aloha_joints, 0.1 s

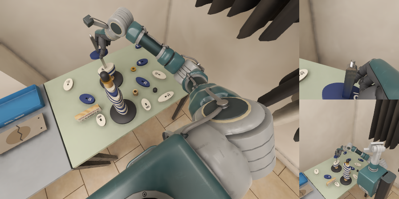R joints 44 34 -30 98 48 -72 47, 635 -104 230, 4 48 -88, 100 -7 0, 30, tips 17 15 124, 14 76 125, 7 45 63, -10 43 56, -22 42 51. Torso joints 713. Base. Head -34 63. Camera 106 -39 654, 37 -25 -89, -57 -82 0
[0.760, 0.593, -0.528, 1.703, 0.840, -1.260, 0.812, 0.32, 0.017, 0.015, 0.124, 0.014, 0.076, 0.125, 0.007, 0.045, 0.063, -0.010, 0.043, 0.056, -0.022, 0.042, 0.051, 0.713, 0.000, 0.000, 0.000, -0.601, 1.101]

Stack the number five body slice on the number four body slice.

[0.676, 0.583, -0.541, 1.666, 0.800, -1.157, 0.780, 0.16, 0.018, 0.037, 0.120, 0.017, 0.055, 0.121, 0.007, 0.045, 0.062, -0.010, 0.043, 0.056, -0.022, 0.042, 0.051, 0.713, 0.000, 0.000, -0.001, -0.601, 1.100]
